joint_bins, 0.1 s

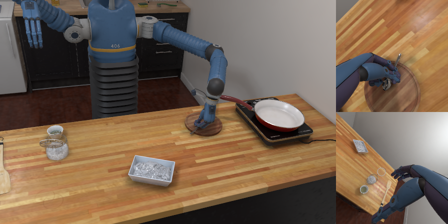R joints -6 131 29 99 -65 63 -151, 659 -433 1363, 0 0 -100, 100 0 0, 116, tips 15 -27 139, 23 111 142, 6 111 142, -11 112 137. L joints 89 39 -81 70 90 -88 34, 849 285 942, -55 -15 -82, -83 3 56, 0, tips 17 -38 143, 25 -47 143, 5 -38 138, -9 -32 67. Torso joints 327. Camera 2010 -363 1893, -76 31 -57, 33 94 8

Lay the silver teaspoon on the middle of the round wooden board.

128 128 128 128 128 128 128 255 128 128 128 128 128 128 128 128 128 128 128 128 128 128 128 128 128 128 128 0 128 129 128 128 128 128 128 128 128 128 128 129 128
